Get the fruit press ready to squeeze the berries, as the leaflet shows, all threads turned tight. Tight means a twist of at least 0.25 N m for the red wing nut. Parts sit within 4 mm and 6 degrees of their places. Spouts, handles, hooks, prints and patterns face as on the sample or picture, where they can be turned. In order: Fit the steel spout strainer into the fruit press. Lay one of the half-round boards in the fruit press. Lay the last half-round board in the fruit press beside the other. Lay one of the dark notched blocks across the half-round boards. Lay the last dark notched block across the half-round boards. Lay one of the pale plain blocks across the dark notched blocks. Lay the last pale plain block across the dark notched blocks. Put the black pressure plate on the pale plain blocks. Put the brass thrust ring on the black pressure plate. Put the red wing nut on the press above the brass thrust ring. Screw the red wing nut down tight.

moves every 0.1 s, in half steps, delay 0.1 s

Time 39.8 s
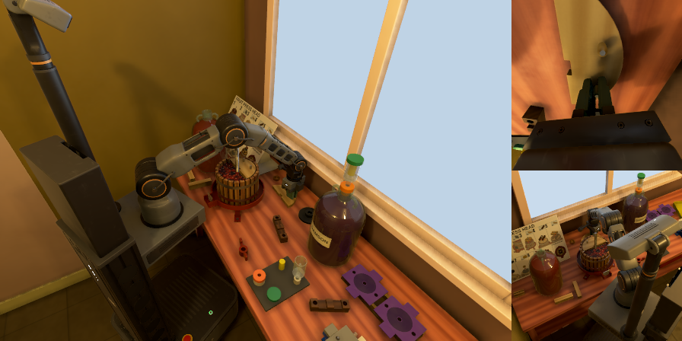C538 R545711475500600500575500566009e479613450

R470434474500522500500
R452424458500536500500
R442420446498548500500
R443416444498554500500
R450412446498558500500
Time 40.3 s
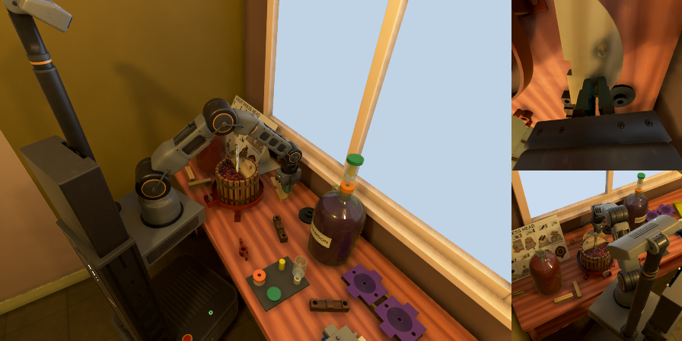C538 R536695467501600500589499545009e470597445

R458408451498560500500
R464406457498562502500
R463408463498566502500
R455414467498568502500
R444424472498570502500
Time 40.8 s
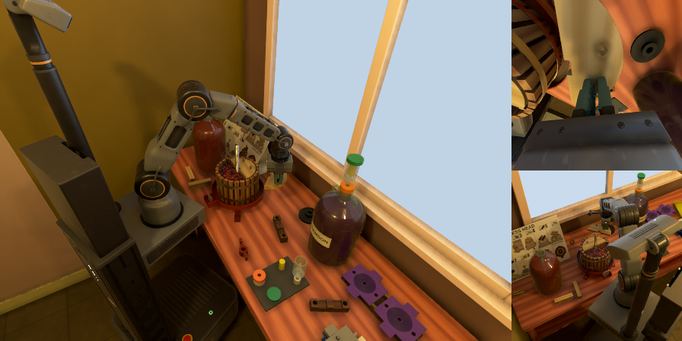C538 R524672455500600499600500491009e453580436

R434436477500570500500
R424452482500570500500
R415462487500570502500
R411472493500570502500
R407480497500570500500
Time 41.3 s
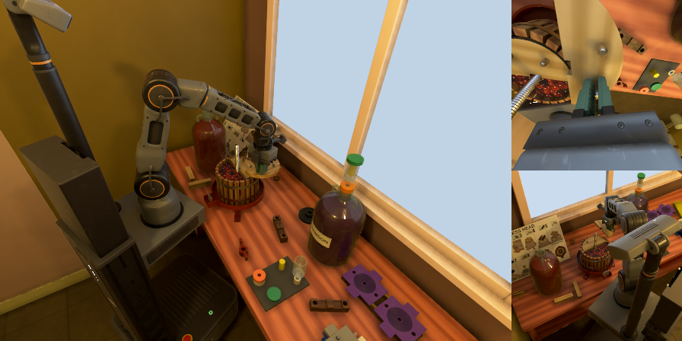C538 R503656449499600499570500429009e427570429

R406488504500572500500
R407492511500572500500
R410496523500570500500
R414500533500570500500
R425502542500572500500
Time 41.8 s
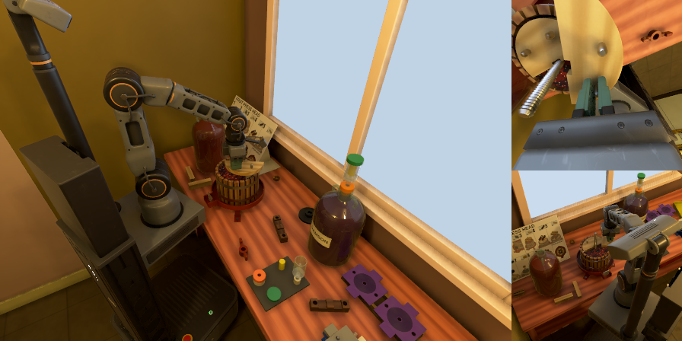C538 R479653453500600500513500401009e407569422

R440504549500574500500
R460508553500574500500
R480514556500574500500
R498524550500566500500
R507532542502554500500
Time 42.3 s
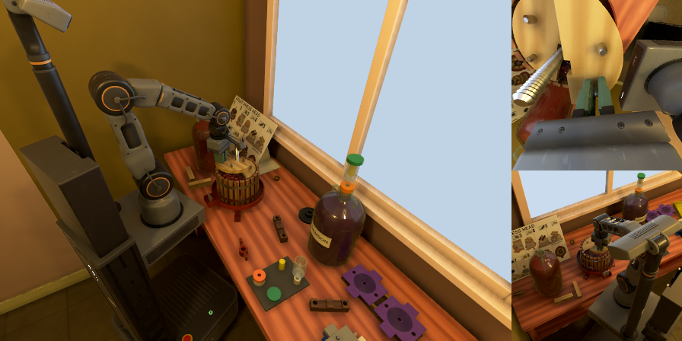C538 R468656466500600500448500414009e409569421

R508532525502534500500
R505528512500516500500
R502518504500506500500
hold
hold
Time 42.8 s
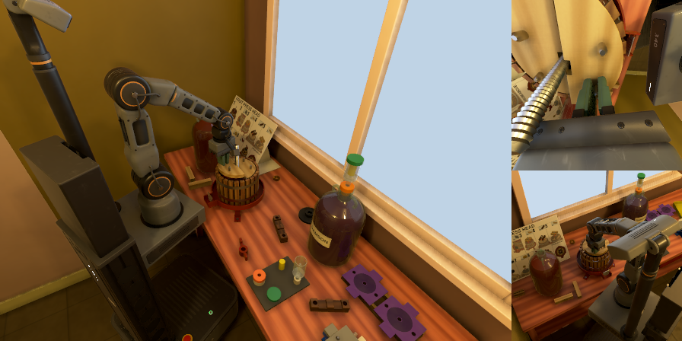C538 R469663471499600500431500428009e414569425

hold
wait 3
R500502502500500498500
R500506502500498498500
R500510502500496498500
R500510502
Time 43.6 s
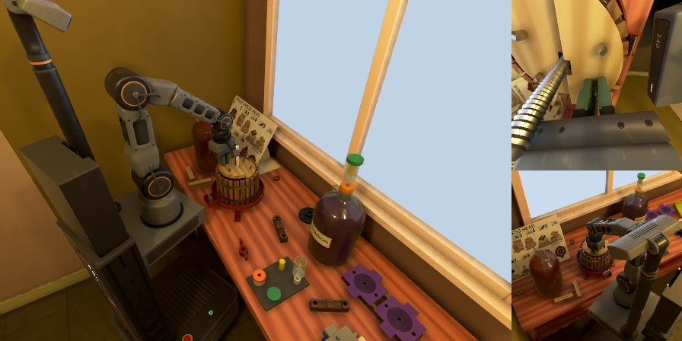C538 R469664471501600500432501427009e414569425

R500508502
R500508500
R500510500
R500510500
R500508500
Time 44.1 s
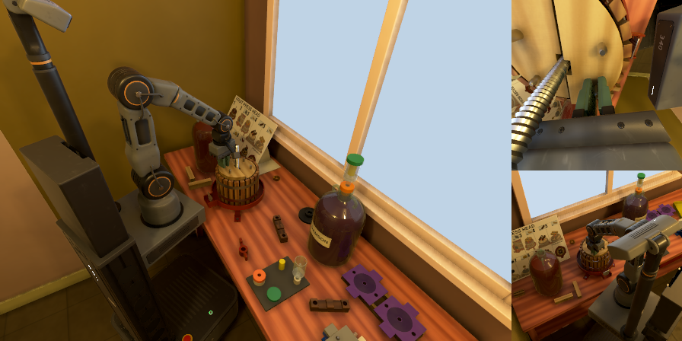C538 R469667471501600500432501427009e416569427

R500508500
R500508500
R500510500
R500508500
hold
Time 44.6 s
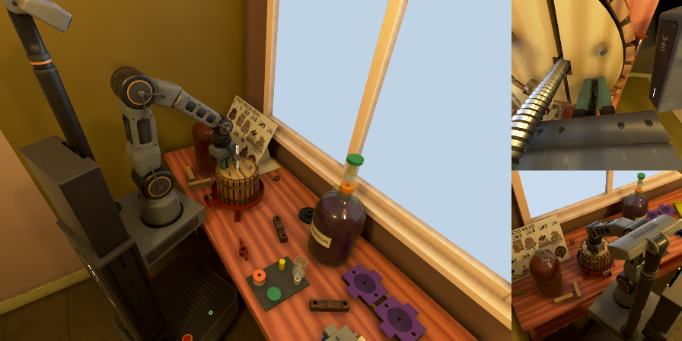C538 R469669471501600500432501427009e417569428

hold
R500500500500500500511
hold
hold
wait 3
R500498500
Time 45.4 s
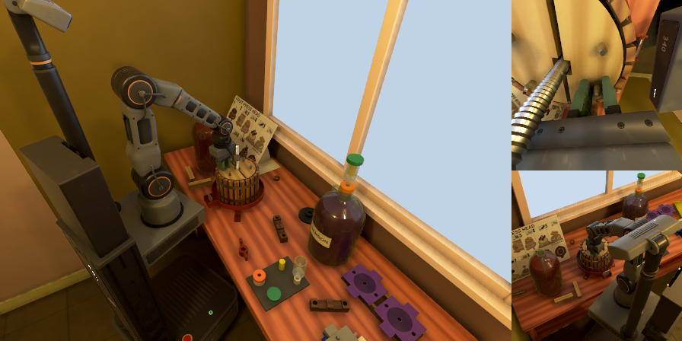C538 R469670471501600500432501427020e417569428

R500486500
R500472500500500498500
R498450498
R495436492500502500538
R499440460502510502500
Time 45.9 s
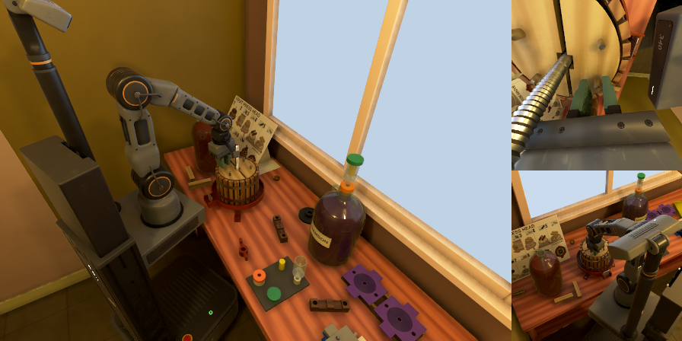C538 R469662471502600500432502427020e411569423

R508456425504520504500
R541480414504526506500
R582502421504528506500
R609522435504530506500
R616534445502530504500
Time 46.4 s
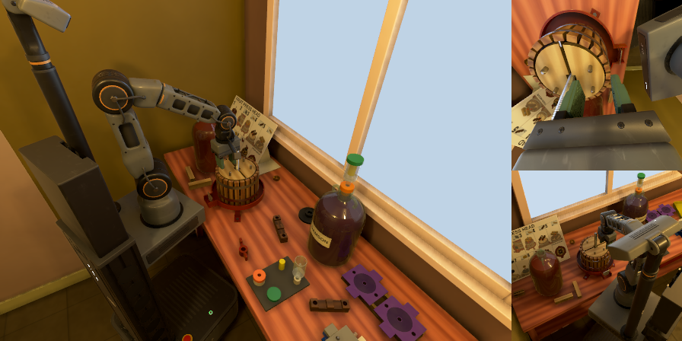C538 R480655453498600505419502442053e412569424

R613552455500528500500
R607572463498524498500
R598590470496522498500
R588602475494522498500
R583606479494520496500
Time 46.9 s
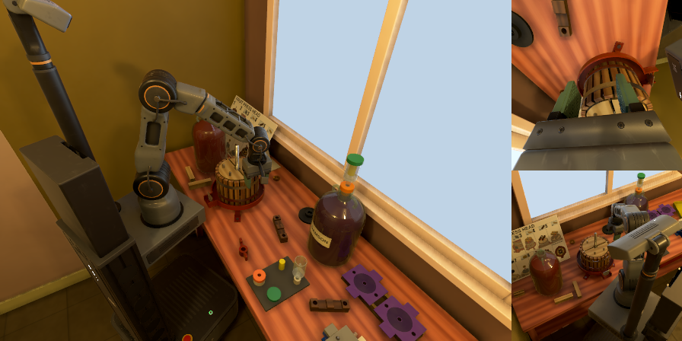C538 R505669443498600505408500461058e437573429

R579608482494518496500
R569602484494516496500
R557592487496514496500
R535568491498510498500
R516546495
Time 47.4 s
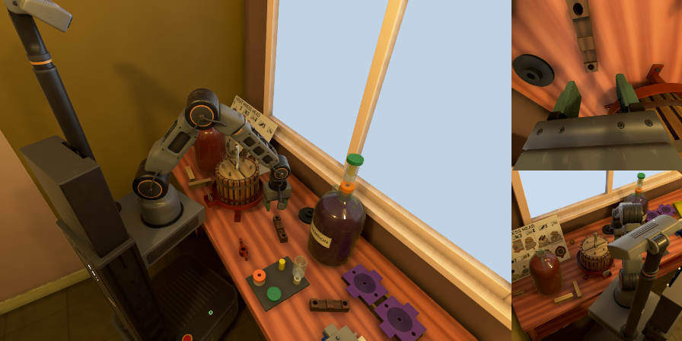C538 R524695438500600500403500476058e463587431

R506526500
R502512500500500498500
hold
hold
hold
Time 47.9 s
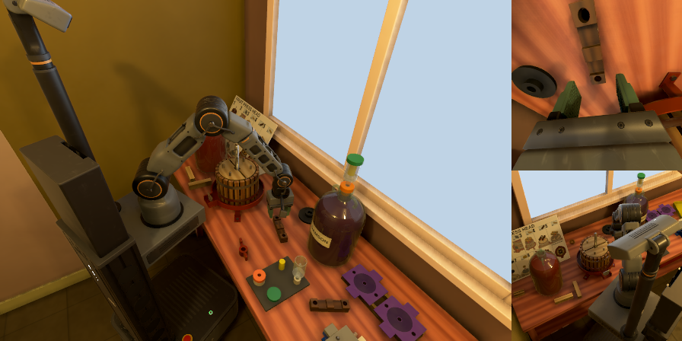C538 R526702437501600500403501478058e468591431

R500508502
R500520502
R500536500
R500546500
R500548500
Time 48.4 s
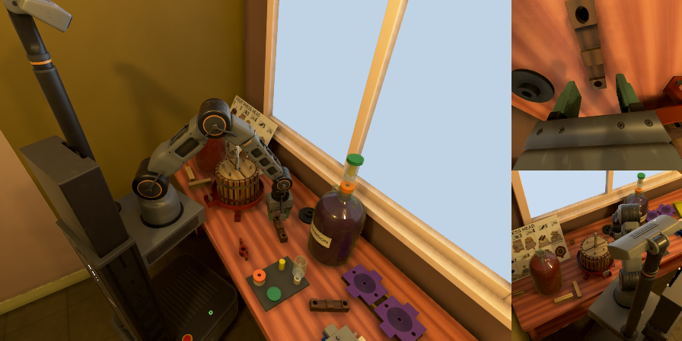C538 R527708437500600500403500478058e471595431

R500542500500502500460
R500532500500502500460
R500520500500500500460
R500510500500500500460
R500502500500500500460
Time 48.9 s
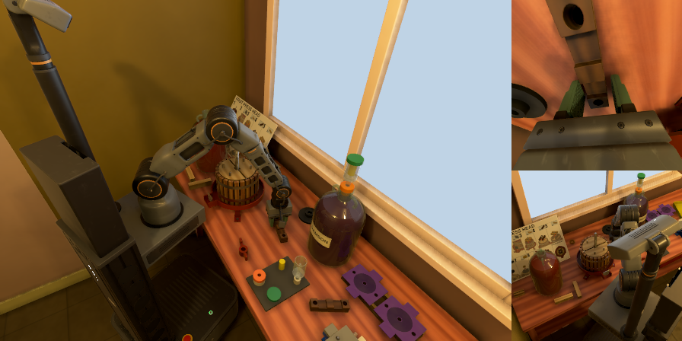C538 R527716437500600500402500478036e475599432

R500500500500500500464
hold
hold
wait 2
R500486500
R500470502
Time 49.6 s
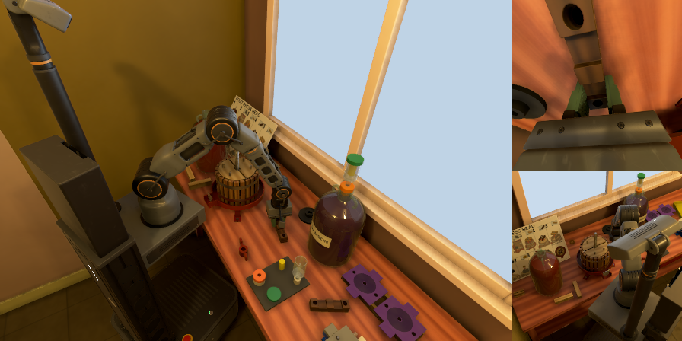C538 R527715437500600500402500478028e475599432

R498446502500492500500
R492426501500482500500
R484406501502468502500
R474398504502454502500
R464400507502444502500
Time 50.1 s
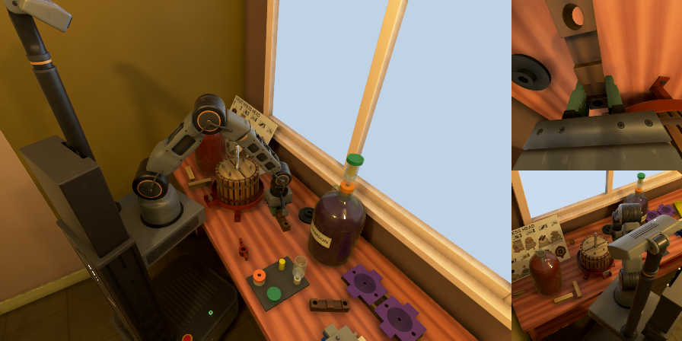C538 R524697438500600501408500462028e466590431

R455406510500438502500
R447412510500436500500
R441418511500434500500
R437426513500434500500
R435432517498434500500
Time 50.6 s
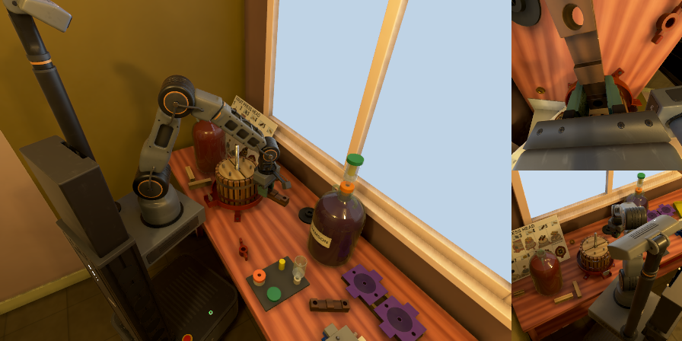C538 R509672441500600501448501414028e441574429

R432438522498434500500
R426444524500432500500
R422450526500432498500
R418456531500434498500
R423466538500434500500
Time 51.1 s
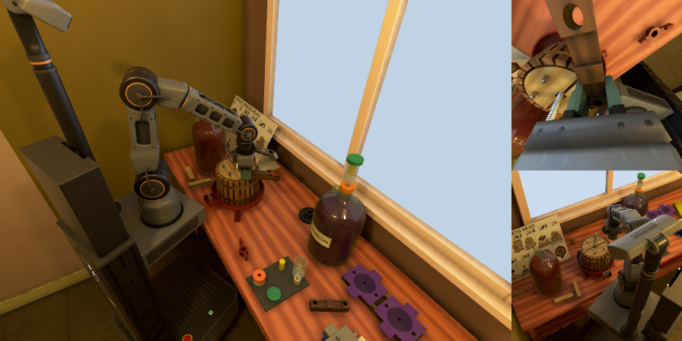C538 R489657448502600500507500400028e417569426

R431478546500434502500
R454502550500442502500
R476524546500454502500
R492534531500472502500
R499530514
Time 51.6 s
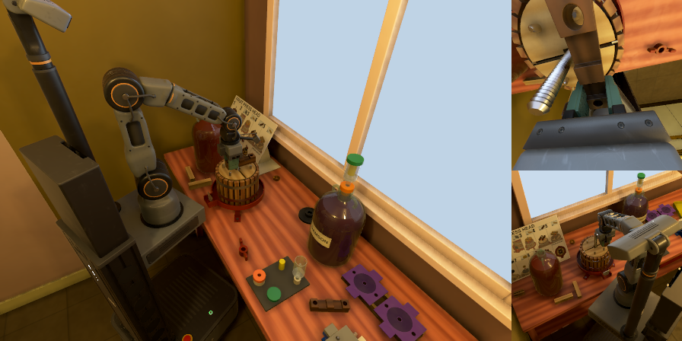C538 R479659459501600500551500414028e413569424

R500518504
R500506502500498500500
R500502500500498500500
R500500500
hold
hold
